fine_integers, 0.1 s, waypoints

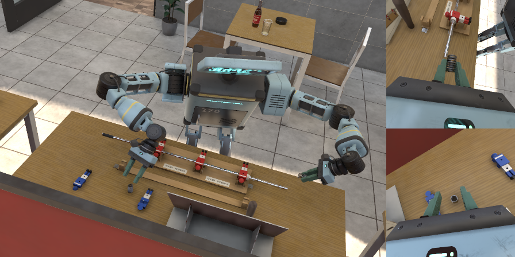R 570 -387 93, 57 -41 -71, -59 -81 0, 46. L 525 338 134, -19 -68 -71, -97 26 1, 21. Base. Camera 1620 -260 1274, -76 7 -65, -1 99 12
56982,-38670,9326,25747,-8359,10657,4626,52462,33833,13430,14951,-19377,6070,2106,0,0,0

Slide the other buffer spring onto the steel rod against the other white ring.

56931,-38804,4256,25807,-8243,10687,4714,52444,33898,13433,15027,-19452,5976,99,4,54,-4
